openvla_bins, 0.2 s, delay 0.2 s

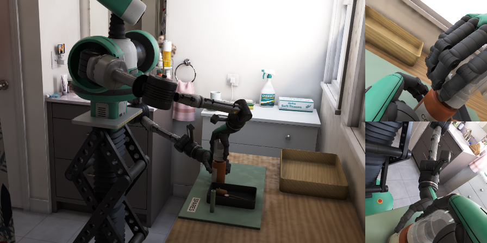R 140 123 1596, -4 96 27, -45 -26 85, 58, tips 15 10 124, 21 83 126, 5 83 126, -12 83 122, -28 85 109. L 137 189 1622, 16 57 -81, -98 2 -18, 45, tips 15 -17 124, 24 -77 125, 6 -77 125, -10 -43 56, -22 -42 51. Base. Camera 1529, 4 -96 -27

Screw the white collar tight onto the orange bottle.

128 128 128 132 43 105 152 128 128 128 128 128 128 128 128 128 128 128 128 128 128 128 128 128 128 128 128 128 78 128 128 128 128 128 128 128 128 128 128 128 128 128 128 128 128 128 128
